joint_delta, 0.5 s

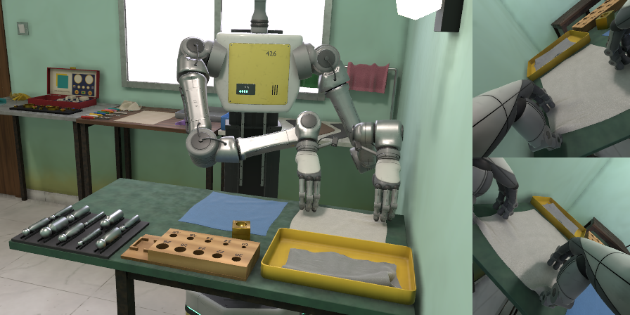R joints 46 2 -70 98 6 -106 89, 523 140 807, 0 -1 -100, 99 -11 0, 54, tips 13 16 134, 25 86 136, 7 86 135, -11 86 131. L joints 11 26 -6 117 26 -85 9, 584 323 806, 0 0 -100, -97 23 0, 53, tips 13 -16 134, 25 -86 135, 6 -85 136, -11 -86 131. Torso joints 698. Base. Camera 1780 -116 1303, -96 3 -28, 2 100 2

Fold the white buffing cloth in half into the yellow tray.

R500501499501498500500499t500500500i500500499m500500500r500500500 L503500499496500501500500t500500500i500500500m500500500r500500500
